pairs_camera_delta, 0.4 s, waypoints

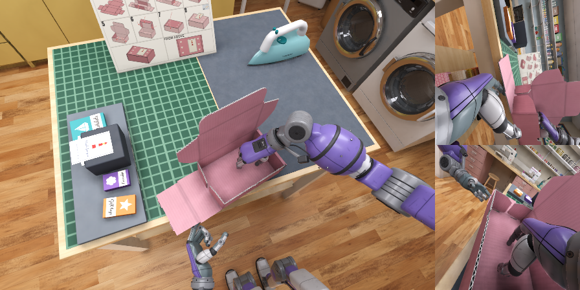R 104 66 757, -6 43 90, -97 17 -15, 28, tips 15 17 124, 15 77 125, 6 44 74, -10 40 66. L -15 241 673, 56 -82 13, 72 40 -56, 54, tips 15 0 124, 15 -94 125, 6 -44 74, -10 -40 66. Base. Camera 719, 6 -44 -90

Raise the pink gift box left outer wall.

R: position x=+1 y=+4 z=+7 rotation rx=-0.2 ry=+0.3 rz=-0.1 grip=+3 thumb thumb_x=+1 thumb_y=-2 thumb_z=+0 index index_x=+0 index_y=+2 index_z=+0 middle middle_x=+0 middle_y=+0 middle_z=+0 ring ring_x=+0 ring_y=+0 ring_z=+0 | L: position x=+8 y=-12 z=-12 rotation rx=-4.4 ry=-18.5 rz=+3.5 grip=+1 thumb thumb_x=+0 thumb_y=+0 thumb_z=+0 index index_x=+0 index_y=+1 index_z=+0 middle middle_x=+0 middle_y=+0 middle_z=+0 ring ring_x=+0 ring_y=+0 ring_z=+1 | base forward=+0 left=+0 turn_left=+0.0
